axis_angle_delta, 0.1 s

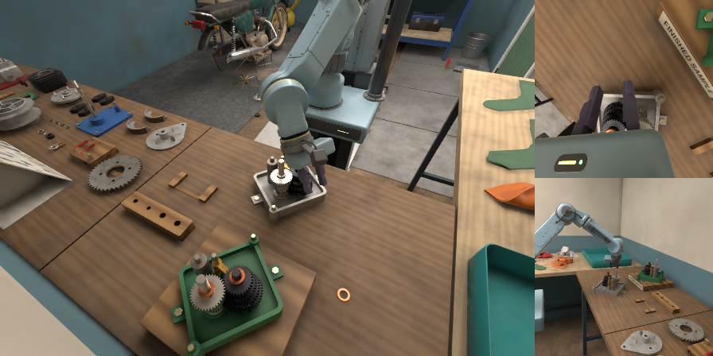R 651 169 131, 24 46 -85, 88 -47 -1, 31. Base. Camera 1006 273 538, -60 -35 -72, -48 88 -3

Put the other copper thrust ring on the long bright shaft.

position: 3.9 3.6 -1.7; rotation: 0.15 -0.11 -0.98 6.1
base: 0.0 0.0 0.0
